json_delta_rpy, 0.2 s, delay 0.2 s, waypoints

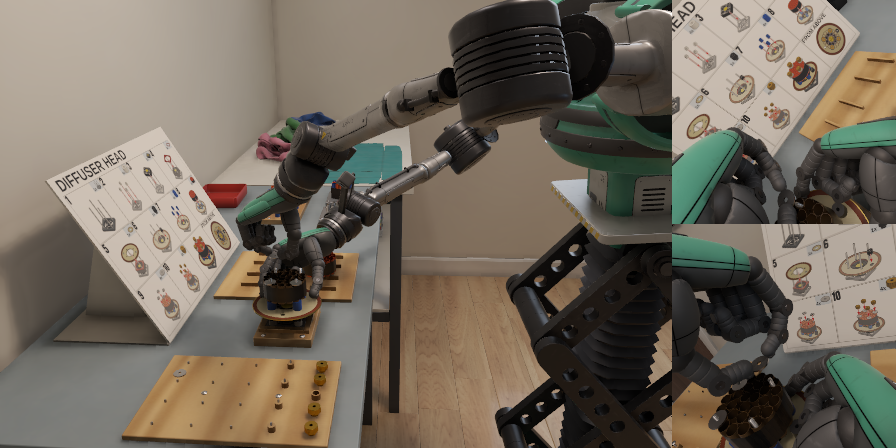R 527 96 879, 1 86 -51, 100 -1 1, 44, tips 17 7 125, 16 88 126, 6 44 72, -10 41 64, -21 39 58. L 549 99 934, 0 0 -100, -90 44 0, 5, tips 17 -32 107, 18 -60 108, 7 -45 64, -10 -42 58, -22 -41 52. Base. Camera 372 929 1296, 9 -94 -34, -100 -8 -2

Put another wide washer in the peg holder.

{"right": {"position": {"x": 0.4, "y": -0.1, "z": -1.0}, "rotation": {"roll": -0.3, "pitch": 0.3, "yaw": 0.0}, "thumb": {"thumb_x": -2.4, "thumb_y": -0.1, "thumb_z": -0.1}, "index": {"index_x": -0.6, "index_y": -0.3, "index_z": 0.0}, "middle": {"middle_x": 0.0, "middle_y": 0.0, "middle_z": 0.1}, "ring": {"ring_x": -0.1, "ring_y": 0.0, "ring_z": -1.6}, "little": {"little_x": 0.4, "little_y": 0.0, "little_z": -0.3}}, "left": {"position": {"x": 5.3, "y": 9.9, "z": 13.8}, "grip": 0.00, "thumb": {"thumb_x": -0.1, "thumb_y": -3.1, "thumb_z": -1.8}, "index": {"index_x": 0.7, "index_y": 4.7, "index_z": -2.2}, "middle": {"middle_x": 0.0, "middle_y": 0.4, "middle_z": 0.2}, "ring": {"ring_x": 0.8, "ring_y": 0.5, "ring_z": 0.4}, "little": {"little_x": 0.5, "little_y": 0.5, "little_z": 0.6}}, "base": {"forward": -0.2, "left": 0.6, "turn_left": 0.0}}
